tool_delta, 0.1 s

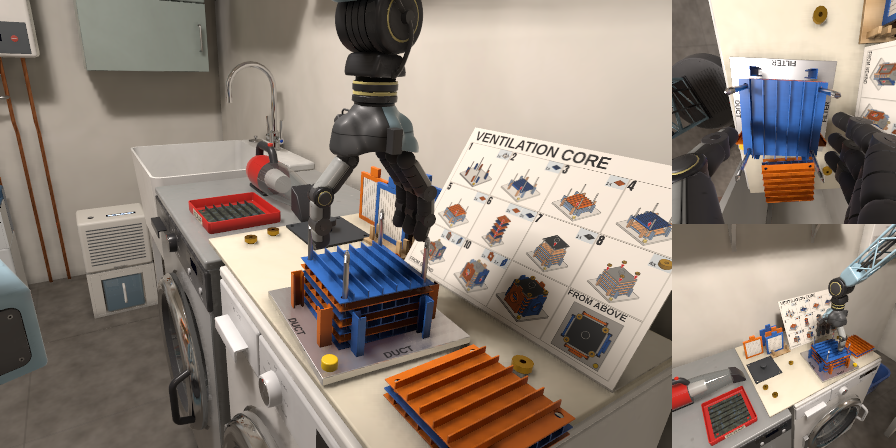R 54 233 600, 1 100 0, 91 -1 40, 122, tips 0 -74 176, 30 72 178, 0 72 178, -30 71 178. Base. Camera 402, 1 36 93, 100 -3 0

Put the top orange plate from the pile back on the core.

R499500471500500499499t500500500i500500500m500500500r500500499 B500500500
